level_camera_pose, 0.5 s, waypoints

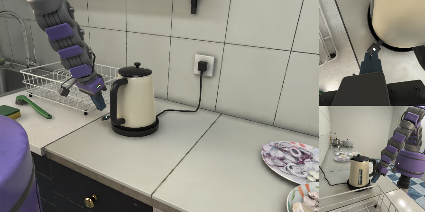R -198 371 858, 25 91 33, 78 1 -63, 2. Camera 455, 2 39 92, 100 -4 0
R451593464525591533578501437002

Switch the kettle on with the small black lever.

R442573450523593529578501437069
